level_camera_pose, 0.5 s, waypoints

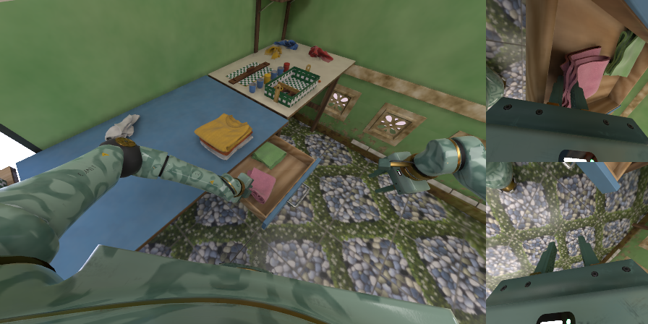R 449 482 260, -3 98 21, -10 -21 97, 42. L 23 649 323, 37 84 40, 57 -55 61, 14. Base. Head 9 54. Camera 1370, 0 81 58, 100 0 0
R612621315497598521490479597042 L506662331537584540557445561014 B500500500 E500500

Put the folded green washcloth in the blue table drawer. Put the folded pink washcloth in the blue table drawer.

L506660331539582542555442560024
